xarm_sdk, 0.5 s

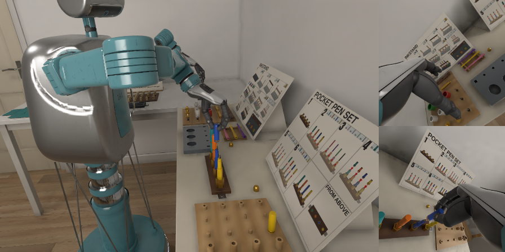R 471 -224 188, 7 -4 -100, 87 -49 8, 8, tips 16 35 124, 24 57 125, 7 60 125. L 409 238 225, 0 0 -100, -100 0 0, 96, tips 15 12 123, 21 -106 124, 4 -106 125. Base. Camera 388 -909 492, 0 92 -40, 100 -3 -7
right.set_servo_cartesian([471.1, -224.3, 188.4, 175.6, 0.2, 60.4])
right.set_gripper_position(74)
right.move_thumb(15.7, 35.2, 123.7)
right.move_index(24.2, 57.2, 125.3)
right.move_middle(6.6, 60.0, 124.9)
left.set_servo_cartesian([408.8, 238.1, 225.0, -180.0, 0.1, -90.0])
left.set_gripper_position(850)
left.move_thumb(15.2, 12.0, 123.1)
left.move_index(21.2, -105.7, 124.2)
left.move_middle(4.1, -106.2, 125.3)
base.move(0.0, 0.0, 0.0)

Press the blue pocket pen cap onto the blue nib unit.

right.set_servo_cartesian([470.1, -223.3, 182.2, 175.6, 0.0, 60.5])
right.set_gripper_position(0)
right.move_thumb(17.1, 45.3, 120.6)
right.move_index(22.9, 51.9, 123.5)
right.move_middle(6.3, 54.7, 122.9)
left.set_servo_cartesian([408.7, 238.1, 225.0, -180.0, 0.1, -90.0])
base.move(0.0, -0.1, 0.0)
